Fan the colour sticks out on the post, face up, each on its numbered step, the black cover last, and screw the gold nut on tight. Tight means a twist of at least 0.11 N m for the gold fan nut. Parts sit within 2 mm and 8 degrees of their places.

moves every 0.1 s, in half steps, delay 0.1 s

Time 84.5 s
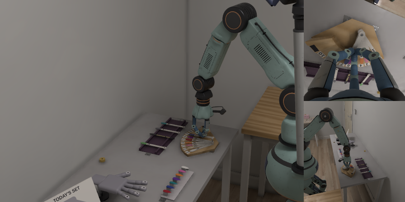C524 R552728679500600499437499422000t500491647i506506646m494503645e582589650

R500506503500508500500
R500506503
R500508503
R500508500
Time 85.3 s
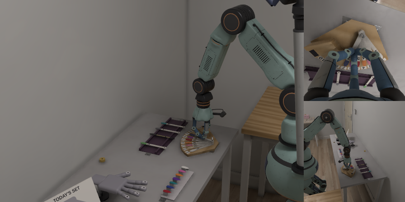C524 R553732679500600499433499426000t500491647i506506646m494503645e581591652

R500500500
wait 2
Rt500506497i494494496m506497497
Rt500501499i499497498m501500499
Rt500496500i505500500m495503501
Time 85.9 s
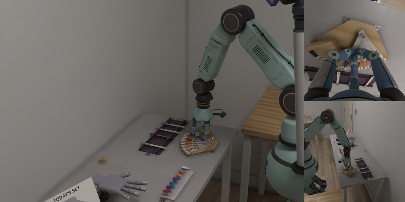C524 R553732679500600499433499426000t500491647i506506646m494503645e581591652

Rt500494500i506502500m494504501
Ri505502500
Rm496503501
Rm497502501
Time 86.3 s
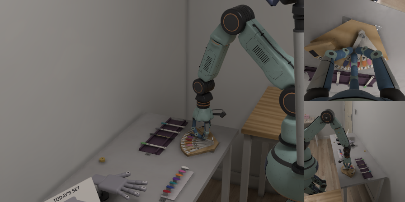C524 R553732679500600499433499426010t500486647i511507646m490506646e581591652

Rm497502501
hold
hold
Rm498502501
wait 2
R500494500m498502502
R499480502
R486474519m500499500
